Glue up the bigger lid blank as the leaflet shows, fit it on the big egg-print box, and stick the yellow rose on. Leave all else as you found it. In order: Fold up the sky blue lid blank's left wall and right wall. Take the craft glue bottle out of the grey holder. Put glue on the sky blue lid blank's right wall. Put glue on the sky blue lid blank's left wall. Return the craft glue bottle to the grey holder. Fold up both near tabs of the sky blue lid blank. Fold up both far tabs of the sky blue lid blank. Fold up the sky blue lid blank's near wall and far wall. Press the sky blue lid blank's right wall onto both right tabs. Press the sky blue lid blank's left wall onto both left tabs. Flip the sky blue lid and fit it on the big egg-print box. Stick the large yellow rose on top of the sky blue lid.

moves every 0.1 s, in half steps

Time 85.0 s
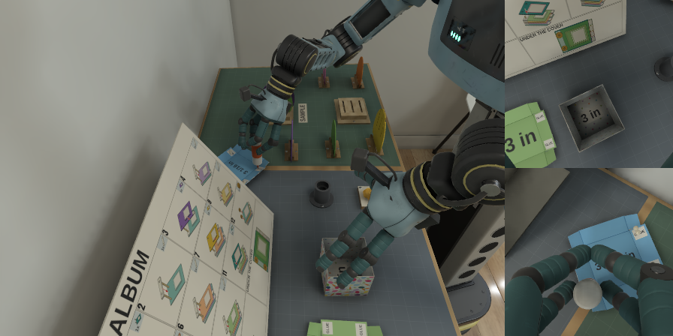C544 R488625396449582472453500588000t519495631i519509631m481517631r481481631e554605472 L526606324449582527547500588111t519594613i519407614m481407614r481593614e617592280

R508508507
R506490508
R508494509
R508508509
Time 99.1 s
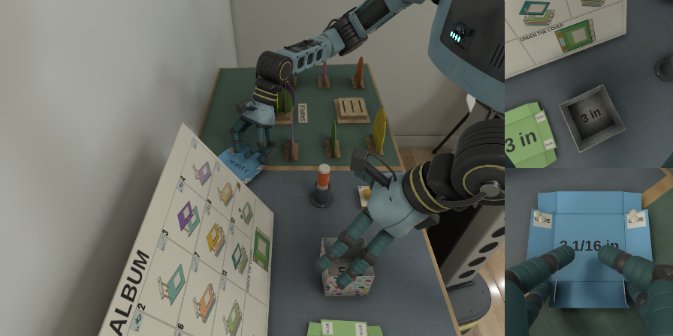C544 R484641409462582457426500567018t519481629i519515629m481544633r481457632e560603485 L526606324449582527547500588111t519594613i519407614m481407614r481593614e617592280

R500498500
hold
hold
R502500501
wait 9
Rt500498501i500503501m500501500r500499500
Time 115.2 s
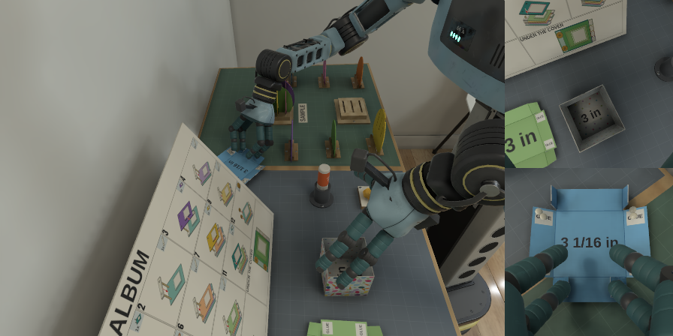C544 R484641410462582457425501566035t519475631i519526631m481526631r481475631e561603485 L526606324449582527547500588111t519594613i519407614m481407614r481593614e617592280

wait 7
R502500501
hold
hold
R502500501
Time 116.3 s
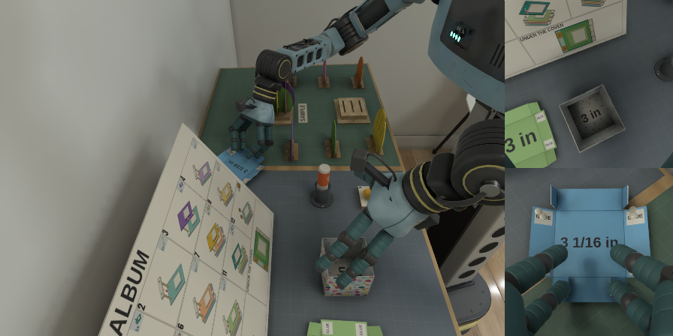C544 R484641410462582457425501566035t519475631i519526631m481526631r481474631e561603485 L526606324449582527547500588111t519594613i519407614m481407614r481593614e617592280

R502502501
hold
hold
hold
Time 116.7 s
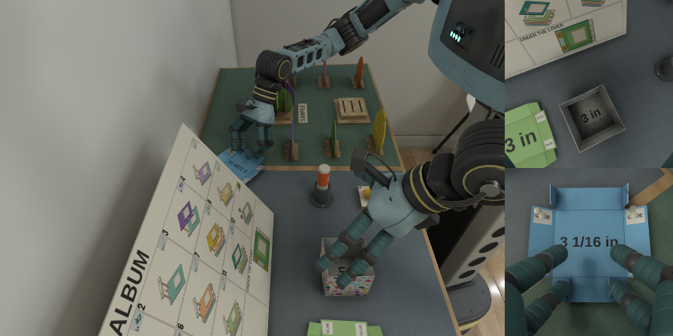C544 R484641410462582457425501566035t519475631i519526631m481526631r481474631e561603485 L526606324449582527547500588111t519594613i519407614m481407614r481593614e617592280

hold
hold
hold
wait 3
Rt500488500i500511500m500511500r500489500 L499486523500502500500t500487509i500513509m500513509r500487509
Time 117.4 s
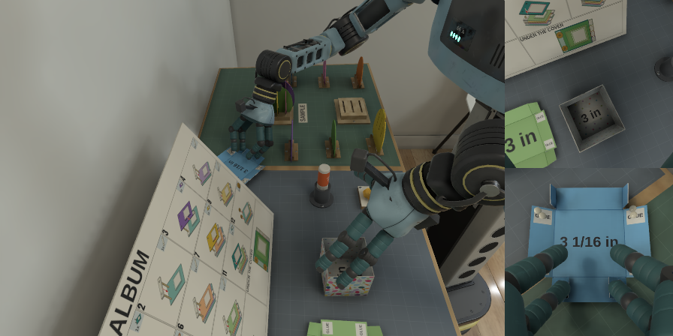C544 R484641410462582457425501566035t519475631i519526631m481526631r481474631e561603485 L526606324449582527547500588111t519594613i519407614m481407614r481593614e617592280

R502496501t500476500i500523500m500523500r500477500 L495472549500504500500
R500474503t500472500i500528500m500528500r500471500 L492458576500506500500t500488507i500513508m500513508r500487508
R495450509503500497500 L491452593500508500500t500499500i500499499m500499499r500501499
R483450520509498487500m500512499 L489452604500508500500t500495502i500508504m500508504r500492504
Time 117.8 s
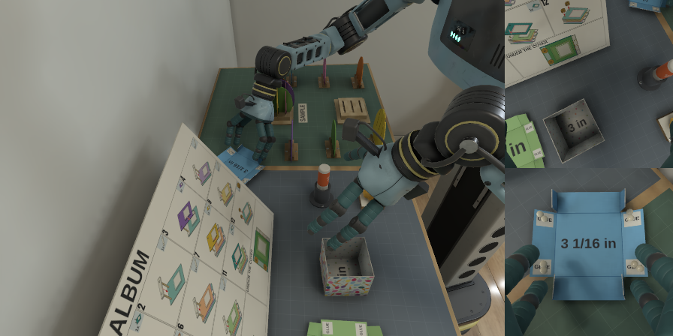C544 R483637410463582457425501567086t519448632i519550632m481550632r481449632e560602486 L525600336450582528549500587111t519582621i519419622m481419622r481581622e605594282

R472466532517496475500r500495499 L486458610500510500500t500496503i500503502m500503502r500497502
R466482539522496466500 L481470616502510501500i500503502m500503502r500497502
R463488542524496463500 L477484618502510501500t500498501i500505503m500505503r500495503
R463490545526496461500 L470500614502510501500t500487505i500523509m500523509r500477509
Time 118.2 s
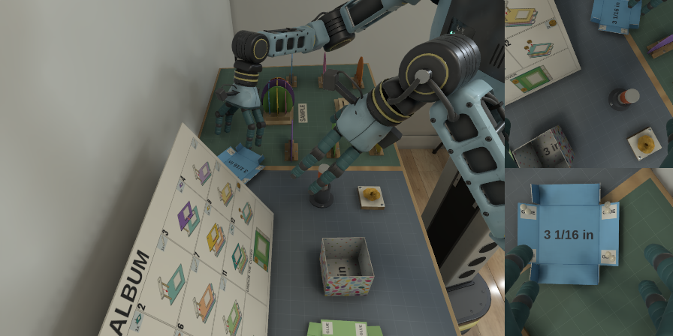C544 R478633417480592467425507565094t519445631i519555631m481555631r481445631e549597481 L521594356452582530554501584111t519578624i519422624m481422624r481578624e586596293

R465492544524496463500 L459516608502510501500t500499500i500502501m500502501r500498501
R465490544523496464500 L447534597503510500500t500493503i500510504m500510504r500490504
R467492541523496467500 L438548586503510500500t500505498i500491496m500491496r500509496
R473492534521498473500 L432556578502508501500
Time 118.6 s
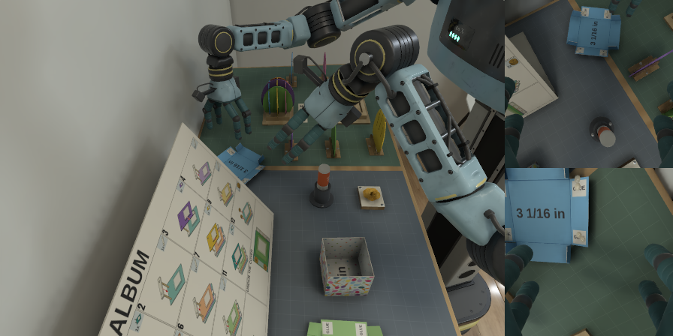C544 R471632425503598480425515565094t519445631i519555631m481555631r481444631e537589471 L512599375454582533559500581111t519572626i519431628m481431628r481569628e575597306

R479494527517498478500 L430562571502508501500
R488494516 L428568564502506501500
L426572560502506501500t500501500
R502498501503500500500 L426576555503506503500
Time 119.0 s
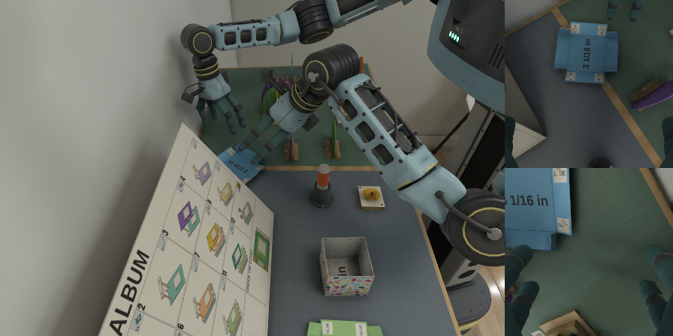C544 R468631429513598487426518565094t519445631i519555631m481555631r481444631e532583465 L498611388456583535563500578111t519576625i519424625m481424625r481575625e569597317

L426576552503506503500
L429574545503504503500
L435568541502504501500
L447558533
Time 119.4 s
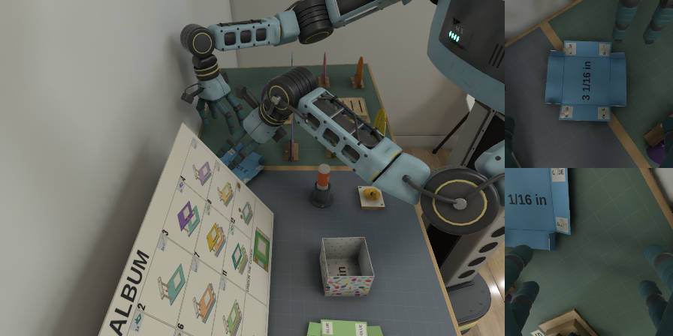C544 R468632429513598488426518565094t519445631i519555631m481555631r481444631e532583465 L485624397457583537565500576111t519576625i519424625m481424625r481576625e565595328

L458546527502502501500
L475530513
hold
hold
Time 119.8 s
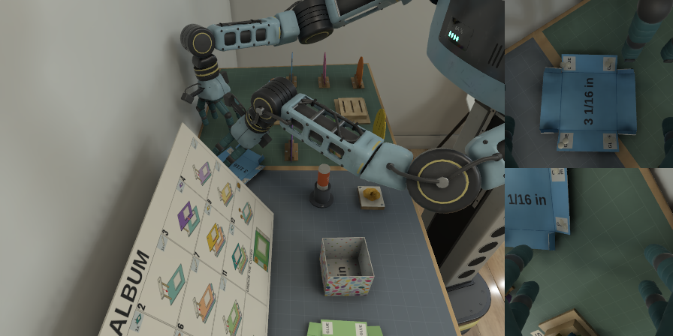C544 R468632429513598488426518565094t519445631i519555631m481555631r481444631e532583465 L479630401458582537566500575111t519576625i519424625m481424625r481576625e563594334

L503500497502500501500
hold
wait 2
L503500497
R504496495 L502500494
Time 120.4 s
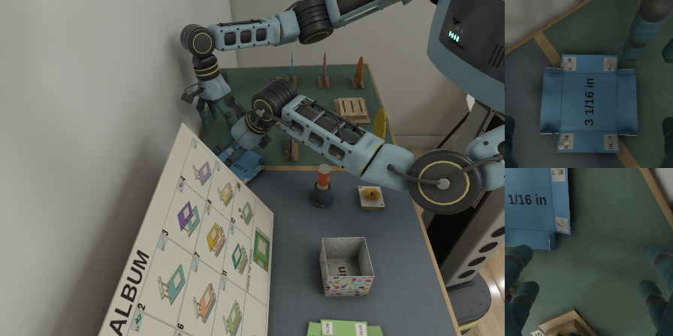C544 R468632429513598488426518565094t519445631i519555631m481555631r481444631e532583465 L479630401457582538566500575111t519576625i519424625m481424625r481576625e563594334

hold
L503498497
hold
hold
Rt500511500i500489500m500489500r500512500 L504518501
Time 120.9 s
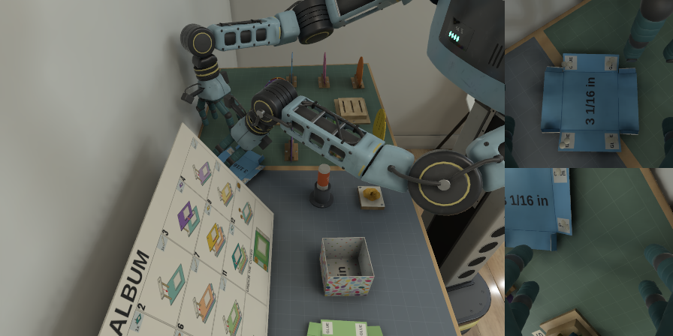C544 R469631429513598488426518565094t519445631i519555631m481555631r481444631e532583465 L479630401457582538566500575111t519576625i519424625m481424625r481576625e563594333

L506538502
Rt500511500i500489500m500489500r500512500 L506556502500502500500e506508505
Rt500511500i500490500m500489500r500511500 L504560501
R503498500t500511500i500489500m500489500r500512500 L503552500
